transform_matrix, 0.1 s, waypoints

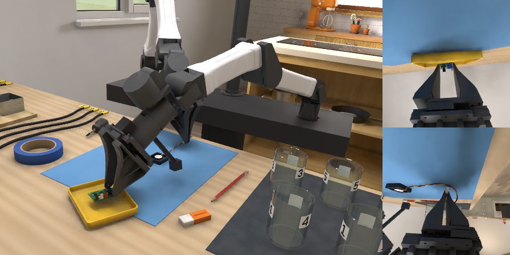R 377 24 22, 28 62 -74, -91 41 -1, 3. L 694 25 29, 73 -30 -62, 38 93 0, 29. Camera 1168 406 404, -84 -39 -37, -45 89 7
right matrix: -0.296 -0.913 0.280 0.377 -0.675 0.407 0.615 0.024 -0.676 -0.007 -0.737 0.022; gripper: 0.003
left matrix: -0.576 0.378 0.725 0.694 0.232 0.926 -0.298 0.025 -0.784 -0.003 -0.621 0.029; gripper: 0.029

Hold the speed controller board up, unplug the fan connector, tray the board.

right matrix: -0.290 -0.914 0.283 0.377 -0.672 0.405 0.620 0.024 -0.681 -0.010 -0.732 0.021; gripper: 0.000
left matrix: -0.568 0.383 0.728 0.697 0.236 0.924 -0.302 0.023 -0.788 0.000 -0.615 0.031; gripper: 0.019
